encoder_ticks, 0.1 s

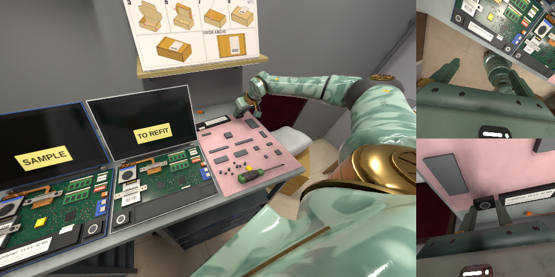R joints 94 79 -99 91 -120 63 10, 534 -523 54, 42 -7 -91, 16 99 0, 41. L joints 135 61 -102 117 158 -124 99, 402 284 272, 0 0 -100, 0 -100 0, 110. Torso joints 292. Base. Head -36 46. Camera 151 -47 478, 56 -41 -72, -59 -81 0
3122,2944,927,3088,686,2764,2162,41,3588,2747,887,3381,3843,634,3180,110,292,0,0,2048,1639,2571

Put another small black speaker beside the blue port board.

3132,3023,944,3194,758,2774,1950,31,3586,2747,887,3378,3841,634,3178,110,292,0,0,2048,1641,2571
